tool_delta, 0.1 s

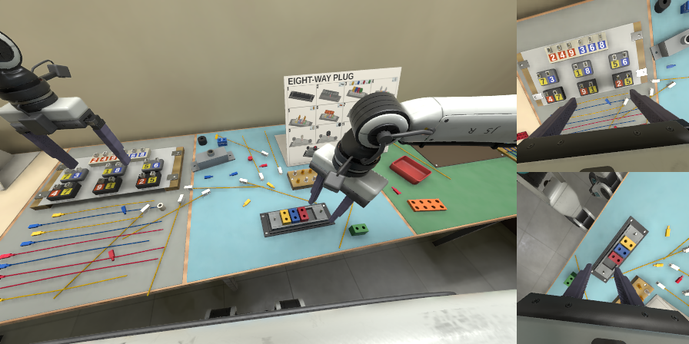R 167 399 216, 0 100 0, -63 -1 78, 54. L -432 337 322, 0 100 0, 100 0 10, 128. Base. Head -6 50. Camera 484, 0 76 65, 100 0 0

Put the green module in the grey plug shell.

R485480500500500481500 L500500500 E500500
